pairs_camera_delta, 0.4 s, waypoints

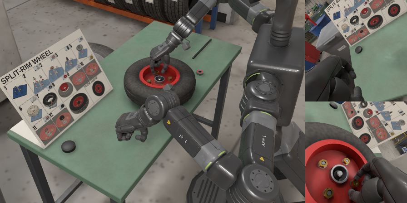R 29 -134 1443, -1 75 66, -98 14 -17, 10, tips 16 31 124, 15 69 126, 6 44 74, -10 40 66, -21 39 60. L -65 118 1032, 0 75 66, 92 26 -29, 9, tips 18 -30 106, 18 -65 108, 6 -43 74, -10 -40 66, -22 -39 59. Base. Camera 940, 0 -75 -66

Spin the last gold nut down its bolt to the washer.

R: position x=-22 y=+0 z=+3 rotation rx=-0.6 ry=+0.5 rz=-0.2 grip=-3 thumb thumb_x=-1 thumb_y=+0 thumb_z=+0 index index_x=+0 index_y=-8 index_z=-1 middle middle_x=+0 middle_y=+0 middle_z=+0 ring ring_x=+0 ring_y=+0 ring_z=+0 little little_x=+1 little_y=+0 little_z=-1 | L: position x=-1 y=-1 z=+1 rotation rx=-0.3 ry=+0.2 rz=-0.3 grip=+1 thumb thumb_x=+0 thumb_y=+0 thumb_z=+0 index index_x=+0 index_y=+1 index_z=+0 middle middle_x=+0 middle_y=+0 middle_z=+0 ring ring_x=+0 ring_y=+0 ring_z=-1 little little_x=+0 little_y=+0 little_z=-1 | base forward=+0 left=+0 turn_left=-0.1
